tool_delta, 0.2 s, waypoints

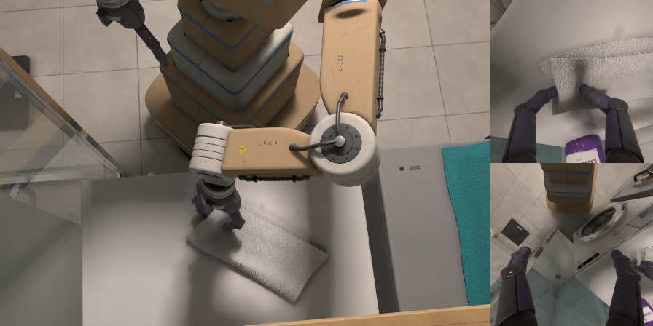R -204 867 450, 0 100 0, 76 0 -65, 126, tips 0 -74 146, 0 74 147. L -56 1065 138, -5 95 -31, 86 -12 -49, 30, tips 0 21 146, 0 -26 146. Camera 1935, 0 97 24, 100 0 0

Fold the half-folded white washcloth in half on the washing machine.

R500500500500500500500 L501504503500500500490t500494500i500504500
